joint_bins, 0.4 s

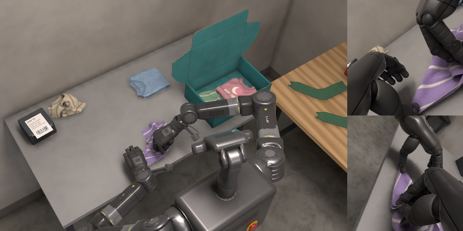R joints 75 44 -89 104 95 -43 -30, 427 -57 38, 2 11 -99, 14 98 11, 0, tips 13 41 123, 21 49 125, 3 49 125, -13 47 122, -28 49 109. L joints 44 36 -75 122 -9 -71 78, 454 49 28, 40 -16 -90, -90 13 -43, 50, tips 16 -15 124, 21 -79 125, 4 -79 125, -13 -80 121, -28 -82 109. Torso joints 284. Base. Camera -349 486 1560, 48 -36 -80, -57 -82 3

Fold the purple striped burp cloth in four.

136 111 122 121 117 115 144 0 128 128 128 128 128 127 128 128 128 128 128 128 128 128 128 130 141 126 132 129 135 129 145 127 128 128 128 128 128 128 128 128 128 128 128 128 128 128 128 128 128 128
